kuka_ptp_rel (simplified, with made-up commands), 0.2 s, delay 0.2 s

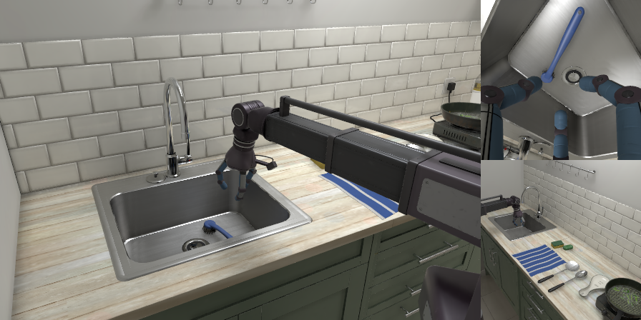R joints -55 146 171 1 -78 -95, 505 670 957, 10 19 -98, -87 49 0, 53, tips 0 -35 146, 30 17 146, -30 17 147. Torso joints 717. Camera -398 361 1483, 87 28 -41, 31 -95 0

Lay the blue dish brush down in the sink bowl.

; hold
